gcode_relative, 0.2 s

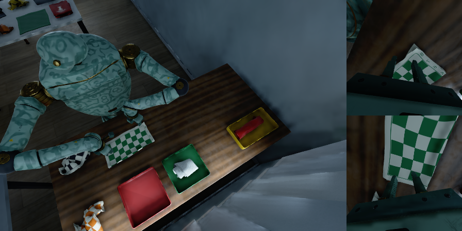R 381 -125 57, -4 3 -100, 89 45 -2, 39. L 302 100 54, -1 -5 -100, 89 46 -3, 40. Base. Camera 763 118 1005, -37 21 -91, 50 87 0

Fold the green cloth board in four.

T1 G91 G1 X22.5 Y6.8 Z2.2 A1.9 B1.1 C7.4 S36.3
T2 G91 G1 X5.3 Y-12.6 Z1.6 A-0.3 B-1.1 C7.5 S37.8
